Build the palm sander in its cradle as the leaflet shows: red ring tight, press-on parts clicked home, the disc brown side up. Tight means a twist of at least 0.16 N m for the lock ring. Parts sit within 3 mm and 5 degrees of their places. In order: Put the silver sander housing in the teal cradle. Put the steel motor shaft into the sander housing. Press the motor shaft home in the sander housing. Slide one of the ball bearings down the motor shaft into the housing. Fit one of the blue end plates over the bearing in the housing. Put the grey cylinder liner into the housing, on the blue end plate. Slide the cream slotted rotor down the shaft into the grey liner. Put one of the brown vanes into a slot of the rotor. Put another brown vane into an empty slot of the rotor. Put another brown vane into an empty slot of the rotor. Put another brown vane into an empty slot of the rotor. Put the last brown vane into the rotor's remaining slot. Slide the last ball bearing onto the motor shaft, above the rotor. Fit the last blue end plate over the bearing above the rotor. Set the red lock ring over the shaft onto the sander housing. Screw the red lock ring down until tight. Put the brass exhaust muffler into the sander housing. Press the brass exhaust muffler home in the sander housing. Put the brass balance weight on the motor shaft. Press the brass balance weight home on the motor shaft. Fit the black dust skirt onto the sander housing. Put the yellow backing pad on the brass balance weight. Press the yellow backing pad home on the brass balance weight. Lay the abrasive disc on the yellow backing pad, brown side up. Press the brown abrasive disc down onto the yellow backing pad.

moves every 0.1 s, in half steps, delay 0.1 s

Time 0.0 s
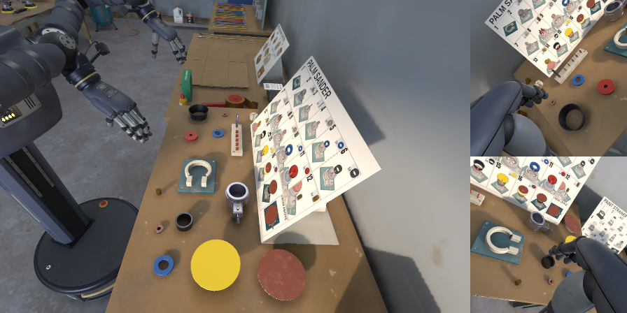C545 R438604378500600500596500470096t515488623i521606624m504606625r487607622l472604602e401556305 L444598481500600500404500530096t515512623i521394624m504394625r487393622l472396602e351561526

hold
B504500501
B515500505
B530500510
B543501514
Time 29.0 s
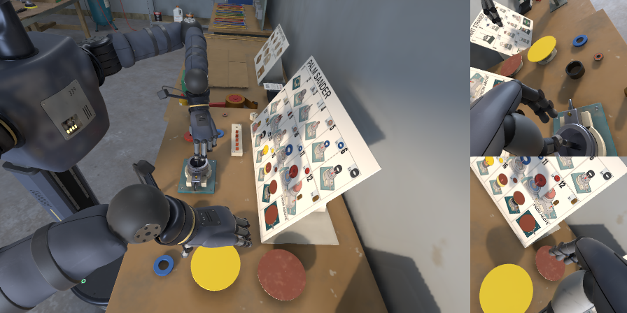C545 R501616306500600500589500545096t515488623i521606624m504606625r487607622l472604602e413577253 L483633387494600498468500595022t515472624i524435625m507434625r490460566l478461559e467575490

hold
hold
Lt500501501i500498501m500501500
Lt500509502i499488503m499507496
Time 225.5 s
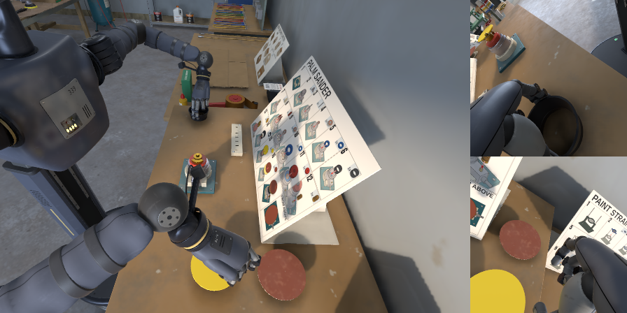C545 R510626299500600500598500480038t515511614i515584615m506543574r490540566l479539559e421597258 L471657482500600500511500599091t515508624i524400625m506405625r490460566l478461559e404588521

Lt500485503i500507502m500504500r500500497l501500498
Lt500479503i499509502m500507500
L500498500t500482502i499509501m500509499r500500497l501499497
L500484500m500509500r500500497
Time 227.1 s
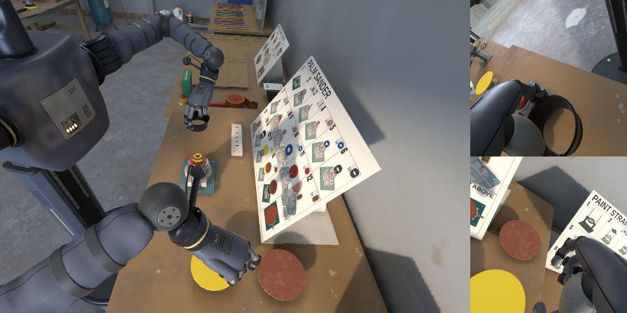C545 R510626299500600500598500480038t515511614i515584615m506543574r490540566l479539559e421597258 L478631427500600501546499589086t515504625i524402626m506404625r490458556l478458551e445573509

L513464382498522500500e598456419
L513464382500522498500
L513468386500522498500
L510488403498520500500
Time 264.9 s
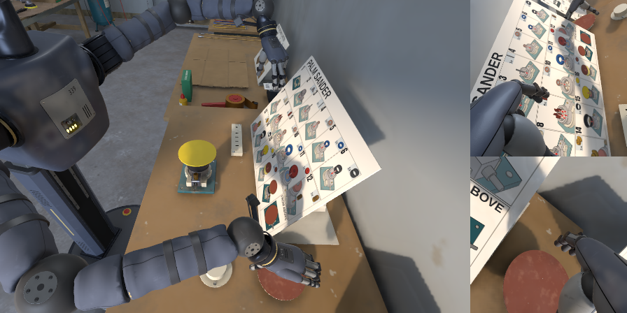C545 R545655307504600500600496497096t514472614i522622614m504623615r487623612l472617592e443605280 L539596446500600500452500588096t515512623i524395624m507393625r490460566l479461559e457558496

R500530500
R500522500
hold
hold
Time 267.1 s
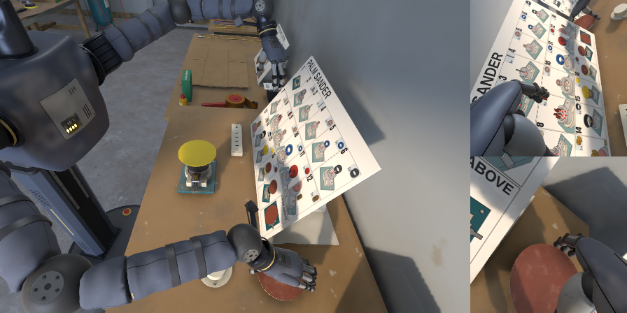C545 R545660307504600500600496497096t515476617i521618617m504618619r487617615l472612597e443607281 L539596446500600500452500588096t515512623i524395624m507393625r490460566l479461559e457558496

Rt500499499i500496502m500494503r500496503l500490506
Rt500496496m500495503r500495503l500496503
Rm500495503r500496503l500495503
Rm500495503r500495503
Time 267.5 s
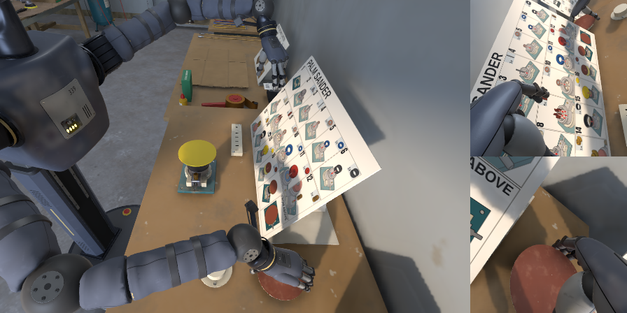C545 R545660307504600500600496497096t515474615i521615619m504612622r487612619l472605602e443607281 L539596446500600500452500588096t515512623i524395624m507393625r490460566l479461559e457558496

Rt500498499m500495503r500495502l500497502
Rt500502501i500497501m500499499r500497501l500501499
Rt500503502r500499500
Rt500506503i500497502m500500499r500501500
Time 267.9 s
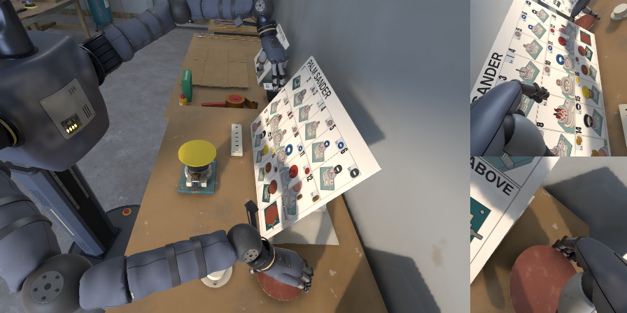C545 R545660307504600500600496497096t515475615i521613620m504610623r487608621l472602603e443607281 L539596446500600500452500588096t515512623i524395624m507393625r490460566l479461559e457558496

R500494500
R500480500t499502501i500496502m500498501r500499500
R500456500
R500432500t499500500
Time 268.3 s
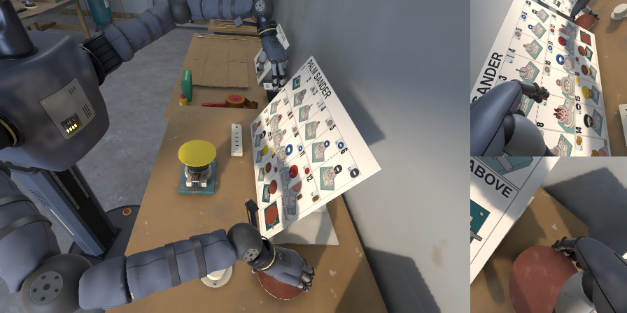C545 R545656307504600500600496497096t515478617i521614620m504611623r487609620l473601604e443606280 L539596446500600500452500588096t515512623i524395624m507393625r490460566l479461559e457558496

R492416512500498500500e501458484
R477410532
R459420556500496500500
R442444579500494500500
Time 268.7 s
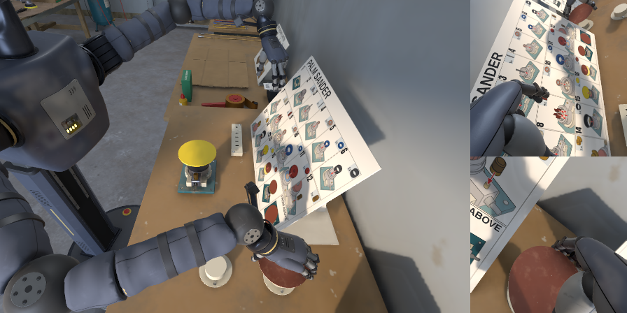C545 R542639311505600500600495498096t516477617i521613620m504611623r487609620l473601604e442598276 L539596446500600500452500588096t515512623i524395624m507393625r490460566l479461559e457558496

R432466590500494502500
R429480595500494502500
R427486599500494502500
R425488600500494502500e512498514
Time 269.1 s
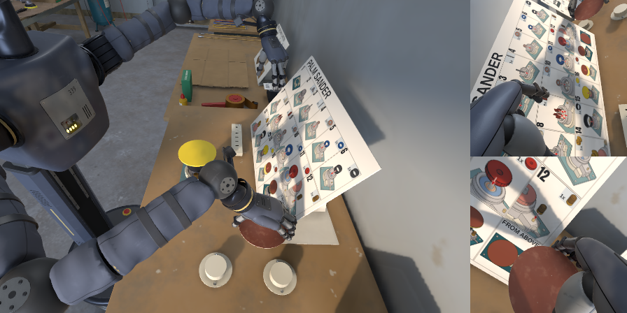C545 R525632333505600500600495503096t516477617i521613620m504611623r487609620l473601604e442598276 L539596446500600500452500588096t515512623i524395624m507393625r490460566l479461559e457558496

R427488599500494502500e517496519
R427488597500494502500e523498529
R427488599500494502500e529500540
R427486599500494500500e532498545
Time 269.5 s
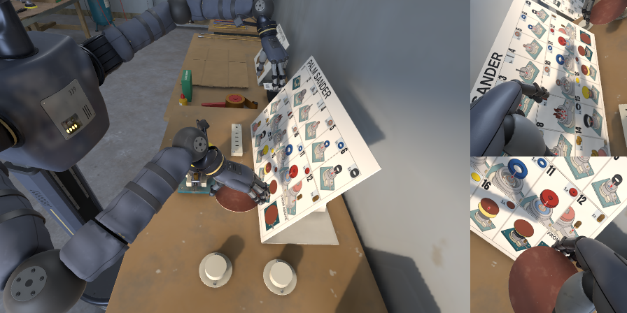C545 R511629352504600500600496507096t516477617i521613620m504611623r487609620l473601604e446598281 L539596446500600500452500588096t515512623i524395624m507393625r490460566l479461559e457558496

R427486597500494500500e533498551
R429486597500494502500e537494563
R429486597500494502500
R429488597500494500500
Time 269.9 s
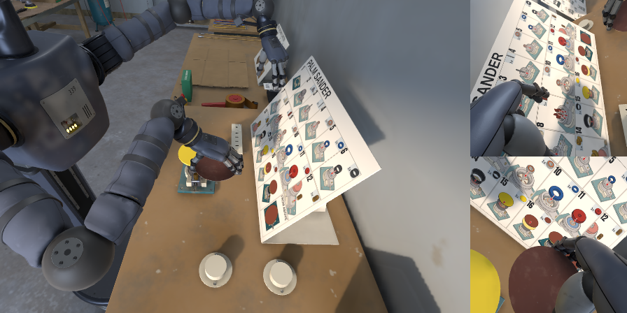C545 R496626373504600501599496511096t516477617i521613620m504611623r487609620l473602604e454597294 L539596446500600500452500588096t515512623i524395624m507393625r490460566l479461559e457558496

R436496588500494500500
R447514570
R463528547500496502500
R481534521
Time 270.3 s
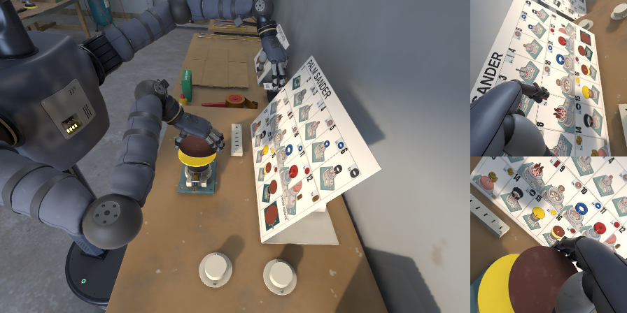C545 R483627390505600500599495514096t516477617i521613620m504611623r487609620l473602604e458599308 L539596446500600500452500588096t515512623i524395624m507393625r490460566l479461559e457558496

R495528505
hold
hold
R500500500t499500500i498496501m501497501r501499500
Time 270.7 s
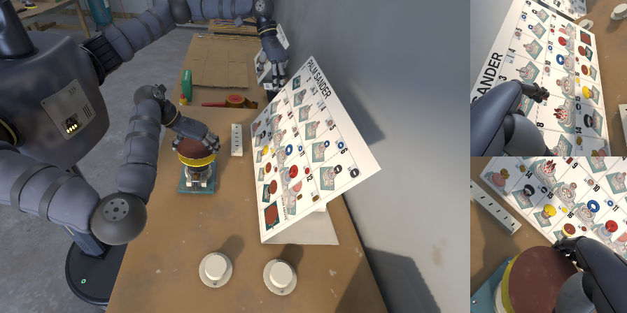C545 R482632392504600501599496515096t516477617i521613620m504611623r487609620l473602604e458601308 L539596446500600500452500588096t515512623i524395624m507393625r490460566l479461559e457558496

hold
hold
hold
hold
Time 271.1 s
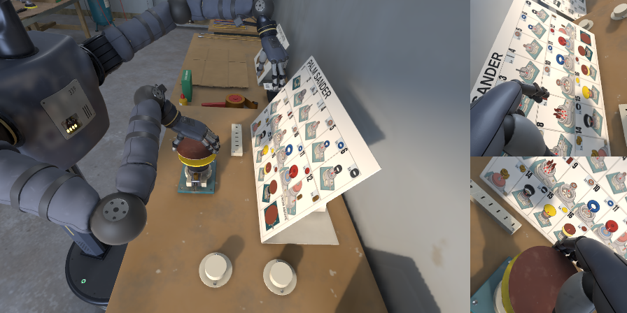C545 R482632392504600501599496515096t516477617i520613620m504610623r488609620l472602603e458601308 L539596446500600500452500588096t515512623i524395624m507393625r490460566l479461559e457558496

hold
hold
hold
Ri500497501m500498500
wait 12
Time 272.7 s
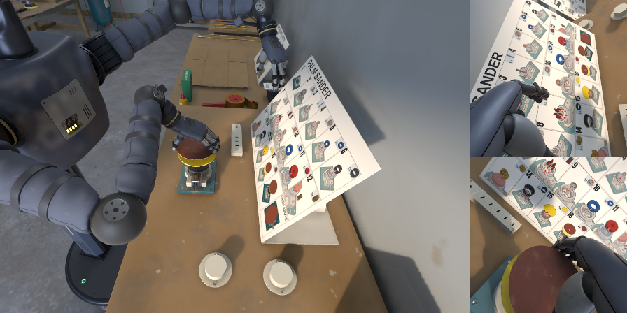C545 R482632392504600501599496515096t516477617i521613620m504610623r488609620l472603603e458601308 L539596446500600500452500588096t515512623i524395624m507393625r490460566l479461559e457558496

hold
Ri501496502r499500500
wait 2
Rr500501500
hold
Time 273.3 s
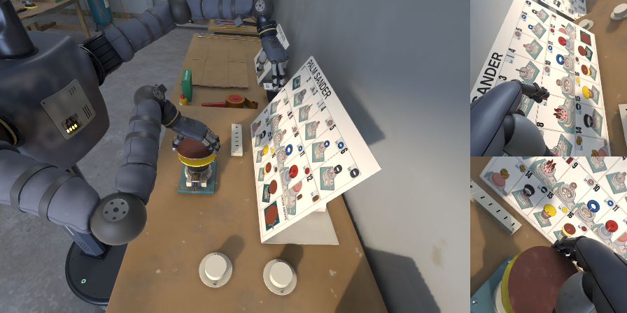C545 R482632392504600501599496515096t515477617i522613620m504610623r487610620l472603603e458601308 L539596446500600500452500588096t515512623i524395624m507393625r490460566l479461559e457558496

hold
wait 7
Ri498496502
hold
hold
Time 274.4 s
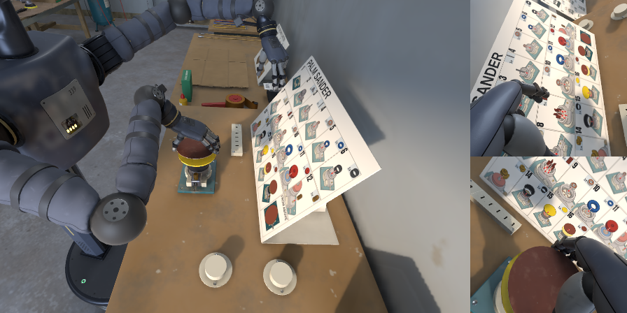C545 R482632392504600501599496515096t515477617i521613620m504610623r487610620l472603603e458601308 L539596446500600500452500588096t515512623i524395624m507393625r490460566l479461559e457558496

hold
hold
hold
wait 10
R498500500503500495500
